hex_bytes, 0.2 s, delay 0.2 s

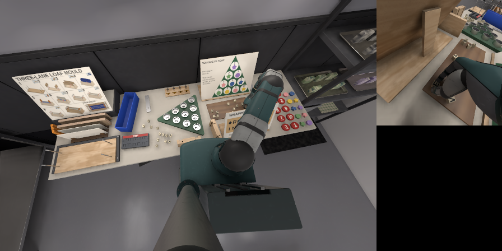R 478 865 490, 34 90 -26, -90 24 -35, 4, tips 15 34 124, 16 60 126, 6 44 74. Base. Head -3 68. Camera 893, 0 93 37, 100 0 0

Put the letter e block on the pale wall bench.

8488296DE8237F9800FFF80280D7FC80B7EE7FF8018037E1800800800800800
